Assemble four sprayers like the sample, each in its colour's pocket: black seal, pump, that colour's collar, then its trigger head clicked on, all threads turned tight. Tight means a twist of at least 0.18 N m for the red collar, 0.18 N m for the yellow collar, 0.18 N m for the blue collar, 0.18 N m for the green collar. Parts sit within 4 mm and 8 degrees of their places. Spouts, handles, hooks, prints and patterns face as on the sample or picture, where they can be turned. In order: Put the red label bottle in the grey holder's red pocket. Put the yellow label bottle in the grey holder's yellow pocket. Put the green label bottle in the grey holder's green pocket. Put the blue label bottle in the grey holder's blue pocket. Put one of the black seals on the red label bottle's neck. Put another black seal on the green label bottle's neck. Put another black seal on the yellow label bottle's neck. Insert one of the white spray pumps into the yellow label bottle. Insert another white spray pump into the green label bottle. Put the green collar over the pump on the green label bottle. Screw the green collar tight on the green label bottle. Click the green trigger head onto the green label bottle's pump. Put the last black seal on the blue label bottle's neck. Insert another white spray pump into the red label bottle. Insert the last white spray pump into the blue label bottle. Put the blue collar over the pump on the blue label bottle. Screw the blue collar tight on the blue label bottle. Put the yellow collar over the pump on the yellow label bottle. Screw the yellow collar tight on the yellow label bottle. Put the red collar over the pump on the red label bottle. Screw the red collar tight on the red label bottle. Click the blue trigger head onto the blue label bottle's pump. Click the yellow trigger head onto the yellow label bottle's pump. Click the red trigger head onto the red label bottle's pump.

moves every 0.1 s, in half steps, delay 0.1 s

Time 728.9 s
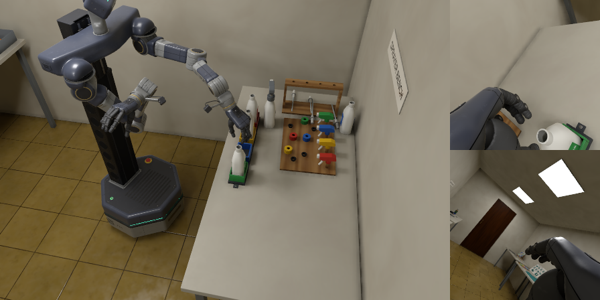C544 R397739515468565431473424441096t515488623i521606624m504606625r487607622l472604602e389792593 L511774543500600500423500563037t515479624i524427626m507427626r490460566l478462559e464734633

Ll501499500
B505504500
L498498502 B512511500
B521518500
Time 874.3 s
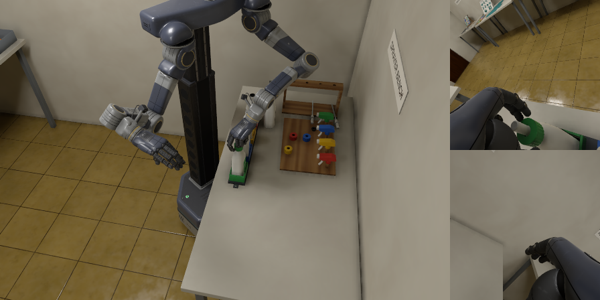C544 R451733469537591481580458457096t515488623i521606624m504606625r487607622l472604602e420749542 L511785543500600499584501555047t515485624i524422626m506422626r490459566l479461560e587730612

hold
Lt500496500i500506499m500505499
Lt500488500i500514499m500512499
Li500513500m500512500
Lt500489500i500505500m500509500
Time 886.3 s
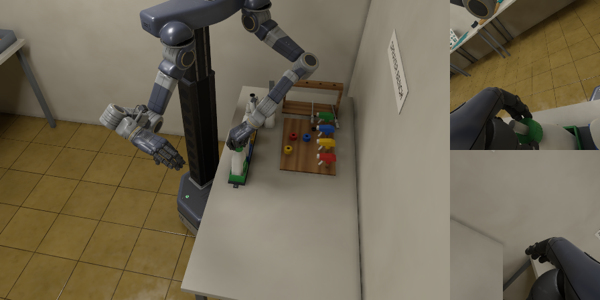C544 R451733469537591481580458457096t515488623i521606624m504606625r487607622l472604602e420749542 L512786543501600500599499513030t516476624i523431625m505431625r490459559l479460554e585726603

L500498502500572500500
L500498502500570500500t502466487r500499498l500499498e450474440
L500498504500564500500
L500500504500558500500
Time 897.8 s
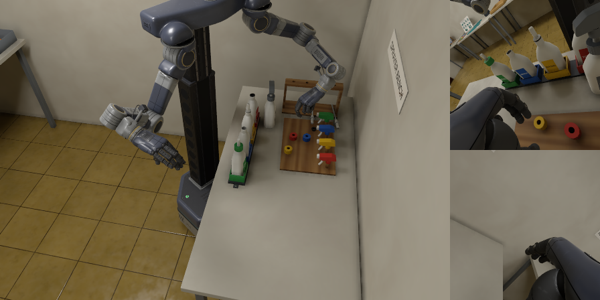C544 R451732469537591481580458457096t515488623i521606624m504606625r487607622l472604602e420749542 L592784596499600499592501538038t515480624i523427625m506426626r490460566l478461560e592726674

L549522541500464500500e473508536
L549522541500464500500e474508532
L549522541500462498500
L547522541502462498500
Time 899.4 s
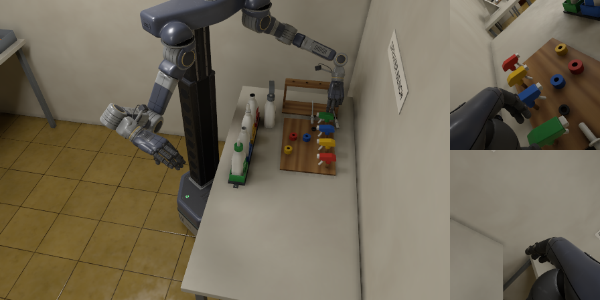C544 R451732469537591481580458457096t515488623i521606624m504606625r487607622l472604602e420749541 L629802626500600499521501598038t515480624i523427625m506426626r490460566l478461560e574734690

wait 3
L498500500
hold
hold
L496514498502502500500
L494532496e507506488
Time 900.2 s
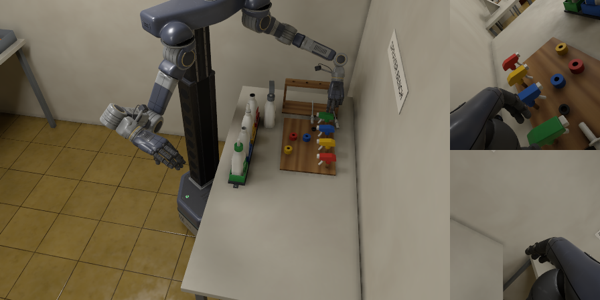C544 R451732469537591481580458457096t515488623i521606624m504606625r487607622l472604602e420749541 L628802626500600500521500598038t515480624i523427625m506426626r490460566l478461560e574734690

L494542498e505510486
L496542500
L498534500
L498524502
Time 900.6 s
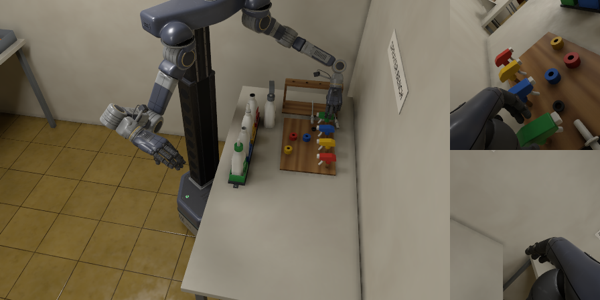C544 R451732469537591481580458457096t515488623i521606624m504606625r487607622l472604602e420749541 L628812625500600500522500598038t515480624i523427625m506426626r490460566l478461560e574736687

L498512502500502500500
hold
hold
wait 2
Lt500492500i500508500m500509499
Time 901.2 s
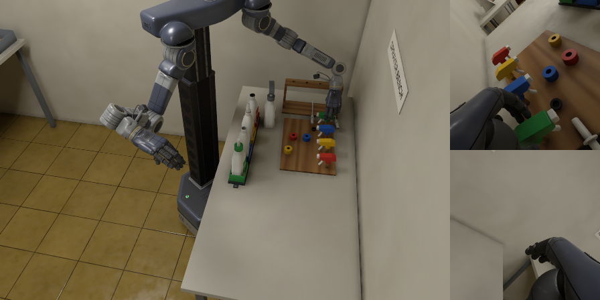C544 R451732469537591481580458457096t515488623i521606624m504606625r487607622l472604602e420749541 L628814625500600500522500597038t515480624i523427625m506426626r490460566l478461560e575737685

Lt500489500i500511500m500513499
Lt500489500i500511500m500511500
Lt500497500i500501500m500501500r500500499l501500499
Lt501489497i500502499m500503498r500500497l501500497
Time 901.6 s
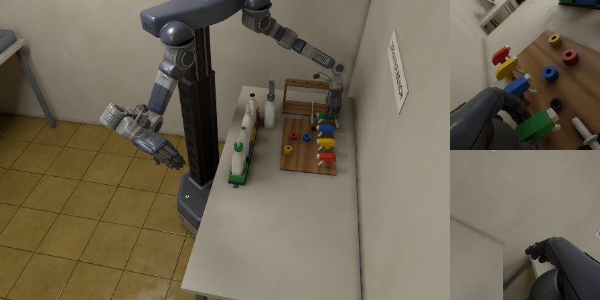C544 R451732469537591481580458457096t515488623i521606624m504606625r487607622l472604602e420749541 L628814625500600500522500597023t515473625i524435626m506436626r490460566l478461560e575737685

Lt502482494i499506497m500506496
Lt501482494i499508497m500508496r500500497l501500497
Lt501482494i499511497m499511496r500500497l501500497
hold
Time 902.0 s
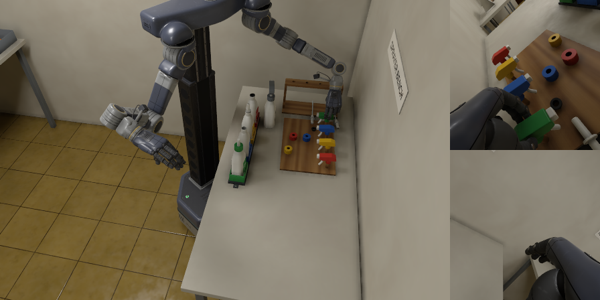C544 R451732469537591481580458457096t515488623i521606624m504606625r487607622l472604602e420749541 L628814625500600500522500597021t516471624i524434625m507435625r491460563l479461557e575737685

Lr500500497l500500498
Lm500510497r499500497l500500498
L500494502t503472490i498514496m500513495l500500498
L500486502t503469487i498515495m500515493r500499498l500499498
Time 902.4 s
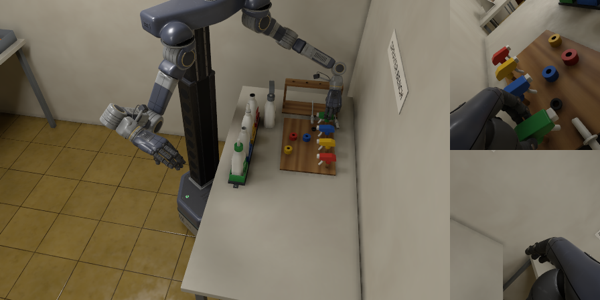C544 R451732469537591481580458457096t515488623i521606624m504606625r487607622l472604602e420749541 L628814625500600500522500597020t515471624i524435625m506436625r490460560l479461554e575737685

L498474502t504468487i497516495m499516493r500499498
L498462502t504468487l500499499
L498452500i497517494m499517493r500499499l500499499e503480518
L498444500e505476520
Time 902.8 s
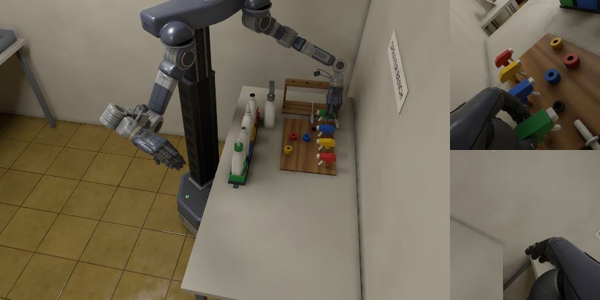C544 R451732469537591481580458457096t515488623i521606624m504606625r487607622l472604602e420749541 L628809625500600500522500597020t515470624i523435625m506436625r490459557l479460552e574736687

L498436500e503476520
L496426496r499499499l500499499e505472520
L493416491e505468520
L489408487e507466519
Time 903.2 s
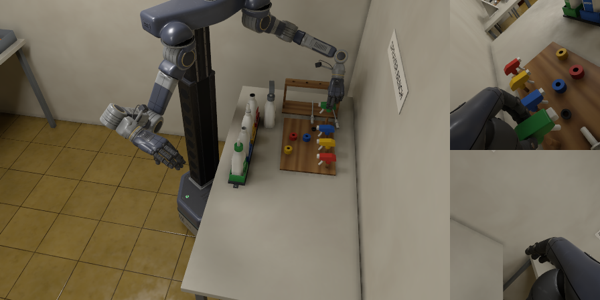C544 R451732469537591481580458457096t515488623i521606624m504606625r487607622l472604602e420749541 L627795625500600500522500597020t516471624i523436625m507436625r490458557l478459551e575730692

L485402481e511462517
L482398477e515460515
L476398468500498500500e515460511
L471402460500494502500e518462505
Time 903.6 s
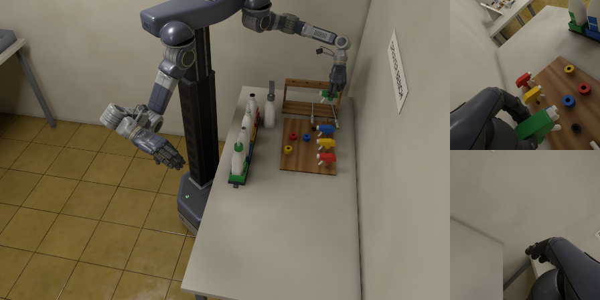C544 R451733469537591481580458457096t515488623i521606624m504606625r487607622l472604602e420749541 L625773620500600500522499597020t516471624i523436625m507436625r490458556l478458551e577722696

L467406454498486502500e516462505
L464412447498476502500
L460418443500468502500
L454424437498466502500
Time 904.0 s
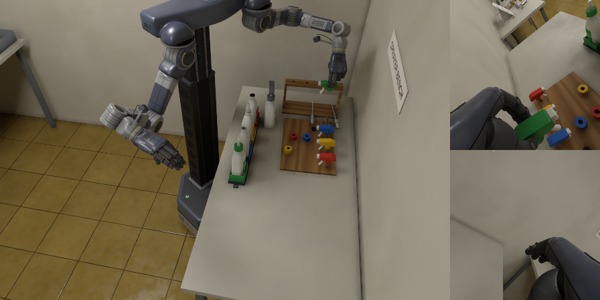C544 R451732469537591481580458457096t515488623i521606624m504606625r487607622l472604602e420749541 L618752610499600500512500599020t516471624i523436625m507436625r490458556l478458551e581713698

L451430430498464502500e531450486
L449438426498464502500e540440477
L447446424498464502500
L443452420500464502500
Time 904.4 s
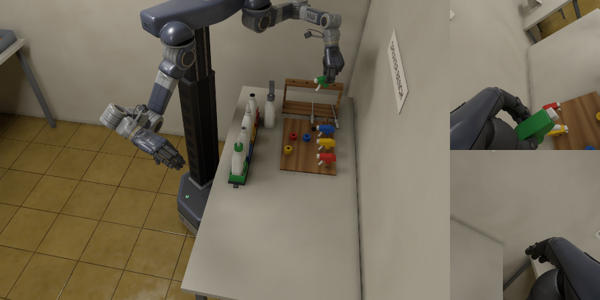C544 R451732469537591480580458457096t515488623i521606624m504606625r487607622l472604602e420749541 L607737595499600499485500599020t516471624i523436625m507436625r490458556l478458551e587702694

L437458419500464502500
L431466423498462502500e552432411
L423476430498462502500e545432395
L412486438498464502500e538442378
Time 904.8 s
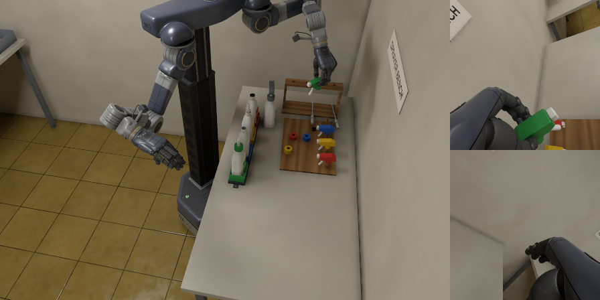C544 R451732469537591480580458457096t515488623i521606624m504606625r487607622l472604602e420749541 L596728579498600499463500593020t516471624i523436625m507436625r490458556l478458551e600688678

L406498445498464502500e532464362
L403508451498464502500
L401514459498464502500
L398520465498464502500t502468486i499516494m498516492r500499500
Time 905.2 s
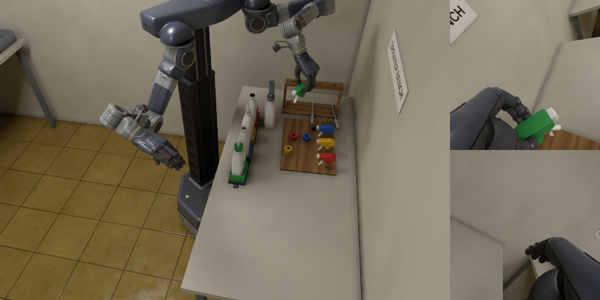C544 R451732469537591480580458457096t515488623i521606624m504606625r487607622l472604602e420749542 L574727563498600498436501577020t516471624i523436625m507436625r490458556l478458551e607678648

L396526469498464502500e458486331
L396530471500464502500e437490337
L398532471500464502500e414476352
L398534471500464502500e399476369
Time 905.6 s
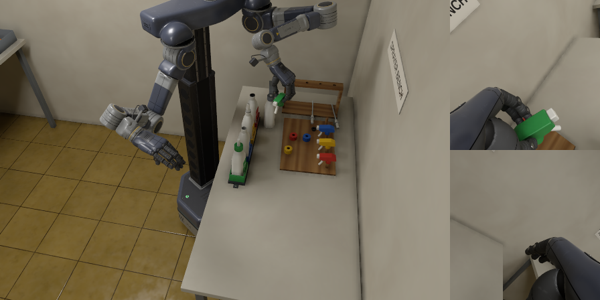C544 R451733469537591481580458457096t515488623i521606624m504606625r487607622l472604602e420749542 L552733555498600496418501557020t515471624i524436625m506436625r490457556l478458551e598674611

L400538473498464502500e391482388
L403544475498464502500e386490406
L407548476498470504500e391504424
L413556476500478504500e402534437
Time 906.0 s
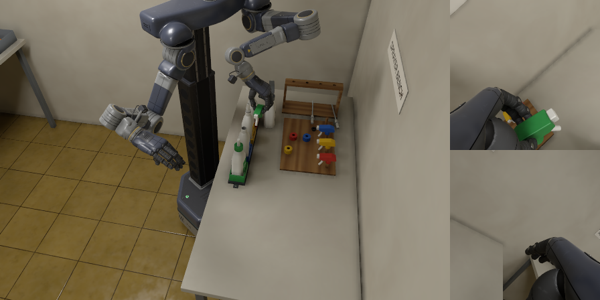C544 R451733469537591481580458457096t515488623i521606624m504606625r487607622l472604602e420749542 L530742548499600495405501532020t515471624i524436625m506436625r490457556l478458551e574670585

L429560481500488502500e423548453
L447562486e444548468
L466558492e459542479
L482548499e477532488
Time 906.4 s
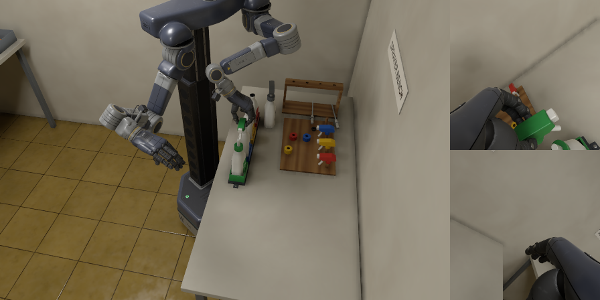C544 R451733469537591481580458457096t515488623i521606624m504606625r487607622l472604602e420749542 L514755543499600495402500521020t515471624i524436625m506436625r490457556l478458551e557679574

L492530501
L498512502
hold
L502498504500498500500
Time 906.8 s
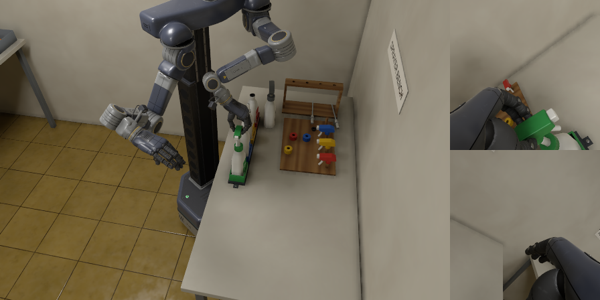C544 R451733469537591481580458457096t515488623i521606624m504606625r487607622l472604602e420749541 L512762542498600495402499522020t515471624i524436625m506436625r490457556l478458551e554683572

Lt504468487
hold
hold
hold
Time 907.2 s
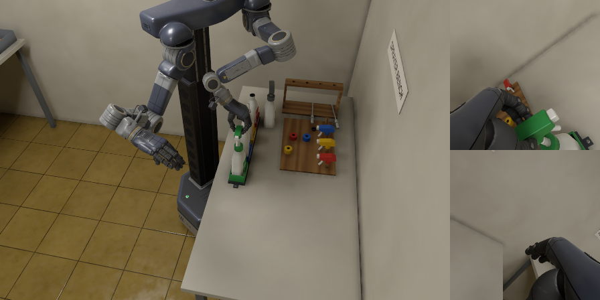C544 R451733469537591481580458457096t515488623i521606624m504606625r487607622l472604602e420749541 L512762542498600495402499521020t515471624i524436625m506436625r490457556l478458551e554683572

L502498504
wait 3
L500502504500504500500
L500504504500512498500
L500506506500516498500
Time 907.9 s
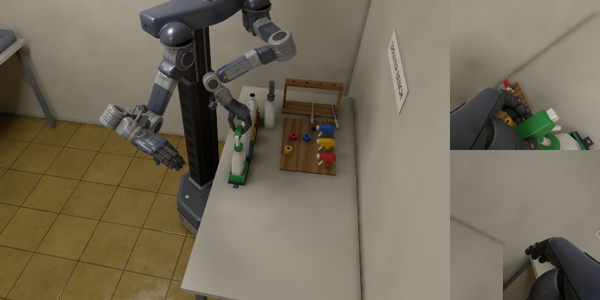C544 R451733469537591481580458457096t515488623i521606624m504606625r487607622l472604602e420749541 L512762542498600495402499521020t515471624i524436625m506436625r490457556l478458551e554683572

L498508506500516498500
L498508504500512498500
L498508504
L500508504500502500500
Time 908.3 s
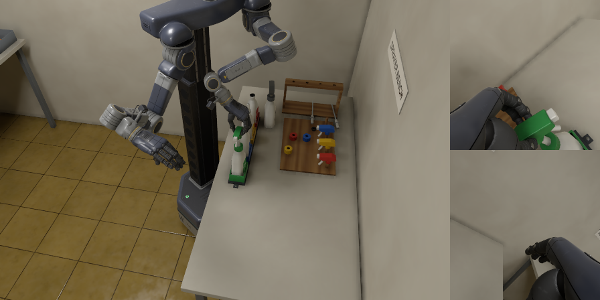C544 R451733469537591481580458457096t515488623i521606624m504606625r487607622l472604602e420749541 L512764543500600496405501532020t515471624i524436625m506436625r490457556l478458551e554684573

L502506502
L502506502
L500508504
L500508504
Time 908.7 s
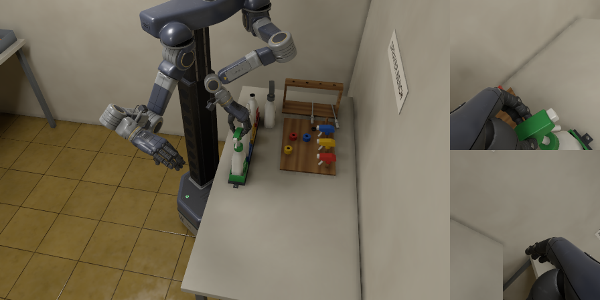C544 R451733469537591481580458457096t515488623i521606624m504606625r487607622l472604602e420749541 L512766543500600496406501533020t515471624i524436625m506436625r490457556l478458551e554685572

L500510502e492502497
L500510502
L500510504
L500508504
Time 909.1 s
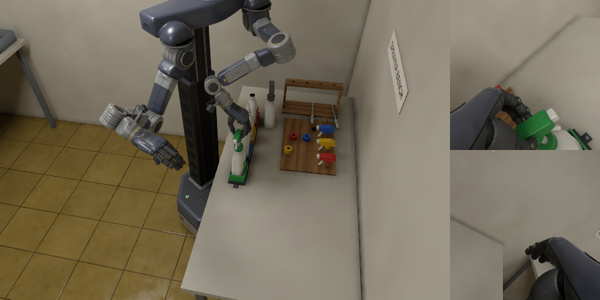C544 R451732469537591481580458457096t515488623i521606624m504606625r487607622l472604602e420749542 L511768543500600496406501533020t515471624i524436625m506436625r490457556l478458551e553685572

hold
L502506504
hold
hold
L500514504
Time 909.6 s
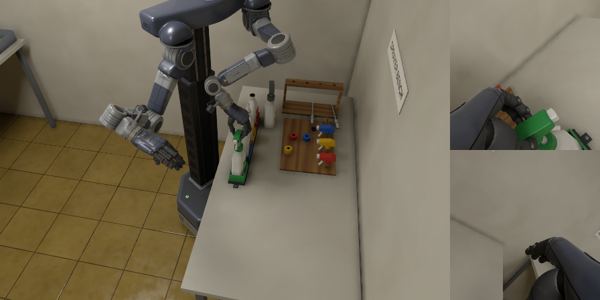C544 R451733469537591481580458457096t515488623i521606624m504606625r487607622l472604602e420749542 L512769543500600495406501533019t515471624i524436625m506437625r490457556l478458551e553686572

L500522506
L502524504
L502524504
L502528506
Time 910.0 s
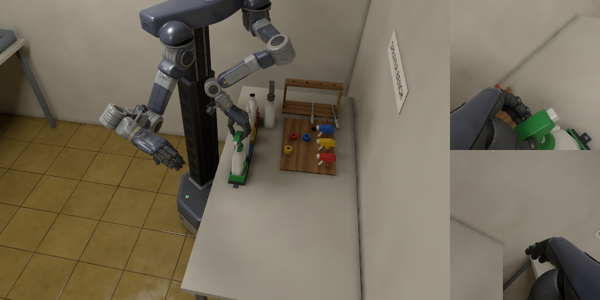C544 R451733469537591481580458457096t515488623i521606624m504606625r487607622l472604602e420749542 L511771542500600495406501533019t515471624i524436625m506437624r490457556l478458551e553687572

L501532508
hold
hold
L502512506
Re500502500 L502504506502498500500e496496500
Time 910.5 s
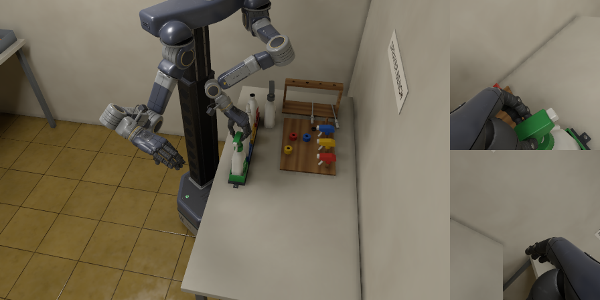C544 R451733469537591480580458457096t515488623i521606624m504606625r487607622l472604602e420749542 L511772542500600494406501533019t516471624i524437625m506437624r490457556l478458551e553689572

L502500504502488500500
L500498506500478500500
L500500506500482500500
hold
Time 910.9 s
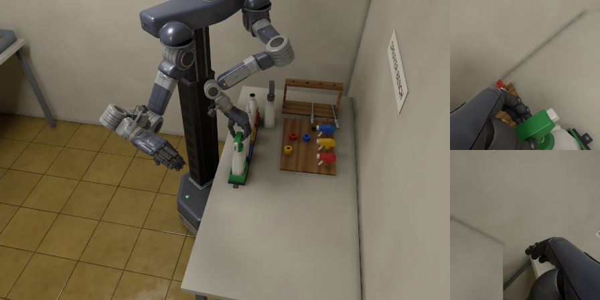C544 R451733469537591481580458457096t515488623i521606624m504606625r487607622l472604602e420749542 L512772543500600495403501525020t515471624i524436625m506437624r490457556l478458551e552689572

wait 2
Lt503474491i498512497m500512496
L500502502t501491498i499504499m500504499
Lt500501500i500499500m500499500
L500500504t500502500i500498500m500498500
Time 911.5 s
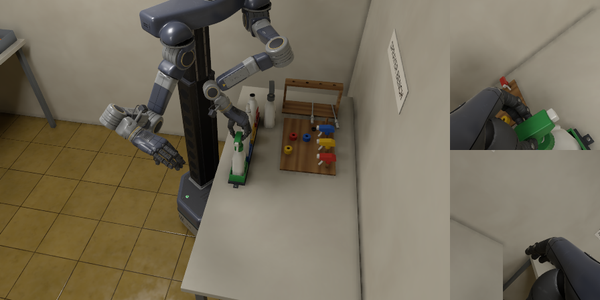C544 R451733469537591481580458457096t515488623i521606624m504606625r487607622l472604602e420749542 L512772543500600495402501522021t515472624i524436625m506436625r490457556l478458551e552689571

L500490504t500503500i500497500m500497500
L500478502t500504500i500496500m500496500
L500466502t500506500i500494500m500494500r500500503l500502504
L500460504t500504500r500501504l500501503e502474502
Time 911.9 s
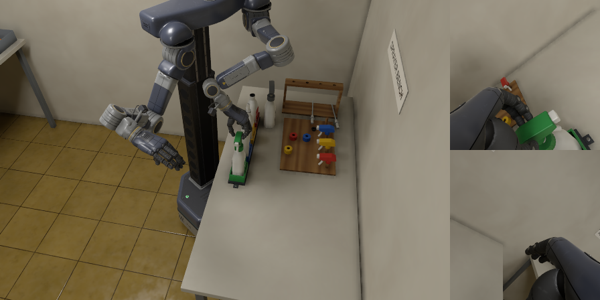C544 R451733469537591481580458457096t515488623i521606624m504606625r487607622l472604602e420749542 L512769543500600496402501522029t515476624i524432625m506432625r490457556l478458551e552688572

L500454504r500502507l501502506e500470502
L500452504l501500503e506470504
L502458502r500500503l500500503
L500468502r500500502l500500502
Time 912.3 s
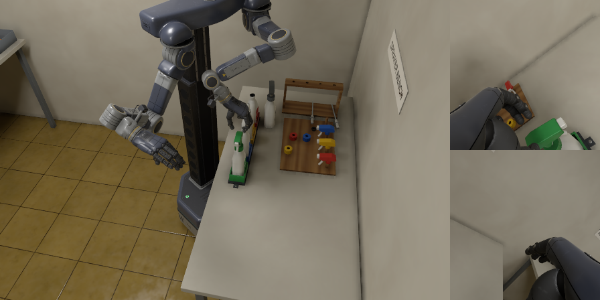C544 R451732469537591481580458457096t515488623i521606624m504606625r487607622l472604602e420749542 L511760543500600495402501522036t515479624i524428625m506428625r490459563l478460556e553682572

L500480502i499500500r500500502
hold
Ll501500501
Lr500501501
hold
Ll500501501
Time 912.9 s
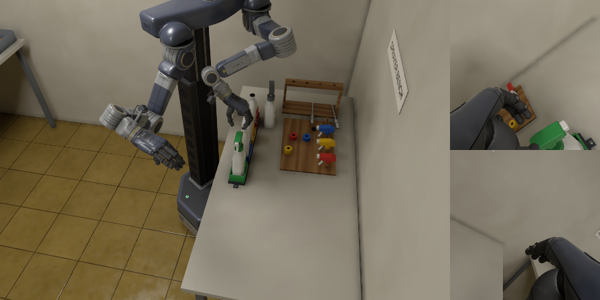C544 R451733469537591481580458457096t515488623i521606624m504606625r487607622l472604602e420749542 L511756543500600496402501522036t515479624i523428625m506428625r490460566l479460559e554680573

B500500504
B500500517
B500500534
B500500549
B500501559
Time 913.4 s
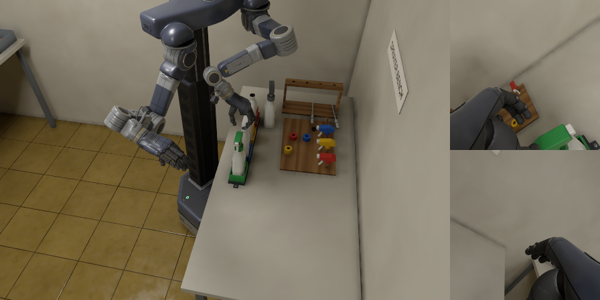C544 R459733468538591483582458461096t515488623i521606624m504606625r487607622l472604602e425749538 L515756544500600496401501517036t515479624i523428625m506428625r490460566l478461560e556680577

B500501563
B500500561
B500500553
B500500540
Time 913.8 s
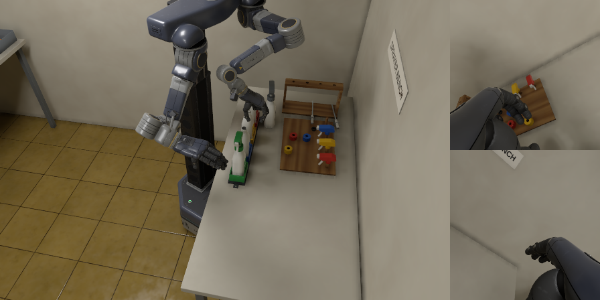C544 R489733467540591490588458478096t515488623i521606624m504606625r487607622l472604602e442749530 L530756553501600496400501498036t515479624i523428625m506428625r490460566l478461560e564680592

B500500524
hold
hold
hold
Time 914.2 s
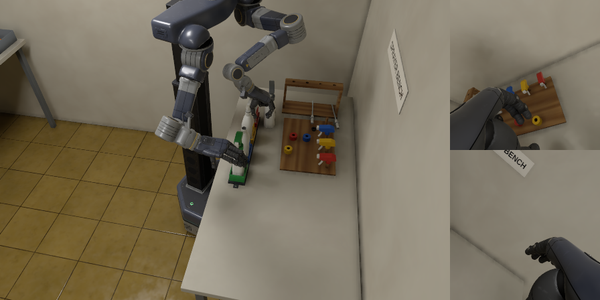C544 R502733468541591493590458485096t515488623i521606624m504606625r487607622l472604602e450749527 L536756557501600496401501490036t515479624i523428625m506428625r490460566l478461560e566680599

hold
hold
L509502513
L519508519
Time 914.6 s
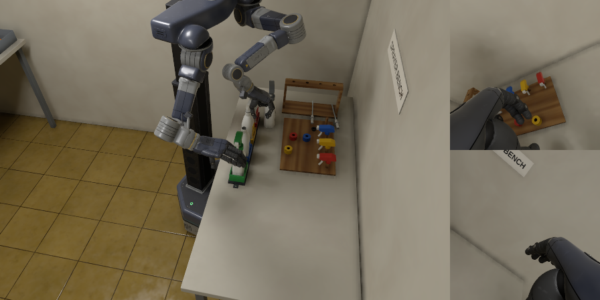C544 R501733468541591493590458485096t515488623i521606624m504606625r487607622l472604602e449749527 L536756557501600496400501490036t515479624i523428625m506428625r490460566l478461560e566680599

L528514528500498500500
L538520535500496500500
L545528543500496500500e538506531
L553534550502494500500e540506535
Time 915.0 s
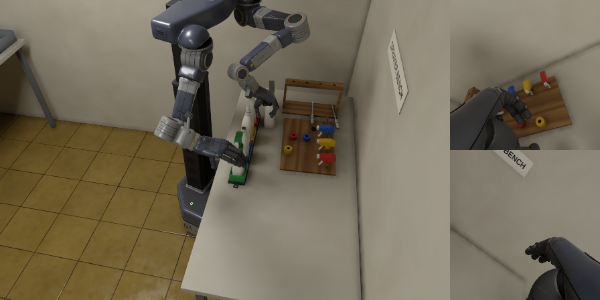C544 R501733468541591493590458485096t515488623i521606624m504606625r487607622l472604602e449749527 L542759562501600496401501489036t515479624i523428625m506428625r490460566l478461560e572681603

L560538556502492500500e545508543
L568544563500490500500e549510551
L572546565500488500500e544512553
L572548565502488502500e540514555
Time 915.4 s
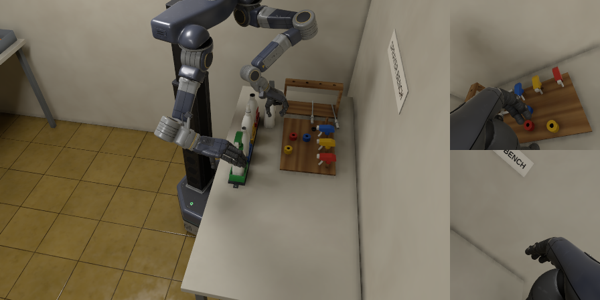C544 R501733468541591493590458485096t515488623i521606624m504606625r487607622l472604602e449749527 L555768574501600496401500483036t515479624i523428625m506428625r490460566l478461560e582683613

L570550563502486502500e538518557
L572552561500484500500e540532565
Re502500502 L572556559500482500500e541562579
L570558557502480500500e536582593
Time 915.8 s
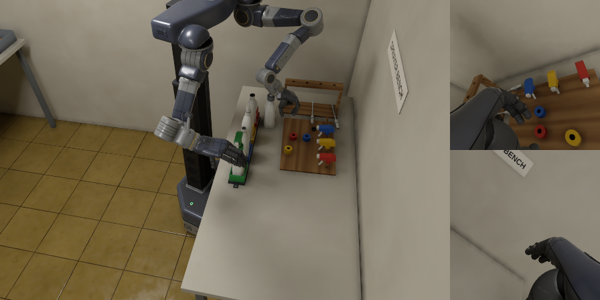C544 R501732468541591493590458485096t515488623i521606624m504606625r487607622l472604602e449749527 L571779588500600497404499472036t515479624i523428625m506428625r490460566l478461560e591687627

L570560555502478500500e522578586
L571560553500478498500e512568583
L571562553500476498500e503568578
L571562553500474500500e495562572
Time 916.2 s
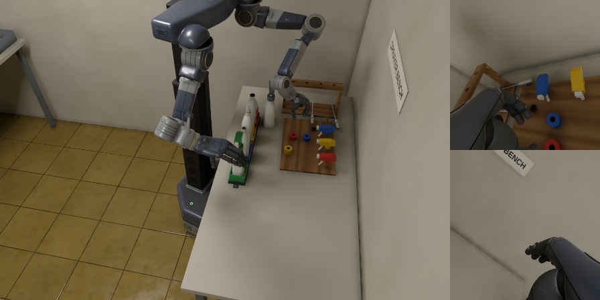C544 R502733468541591493590458485096t515488623i521606624m504606625r487607622l472604602e449749527 L587793600500600498410499457036t515479624i523428625m506428625r490460566l478461560e596704646

L569562551500474500500e487562565
L567560549502474500500e485552547
L557554544502476500500e488532527
L548546537500478500500e491522513
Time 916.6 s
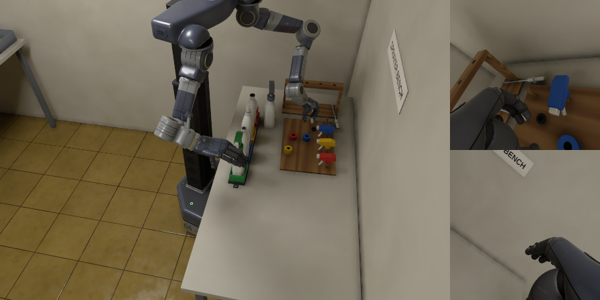C544 R501733468541591493590458485096t515488623i521606624m504606625r487607622l472604602e449749527 L602807611500600499420499440036t515479624i523428625m506428625r490460566l478461560e594717660

L536536529500482500500
L525526522500486498500
L513514513
L504504504500498500500
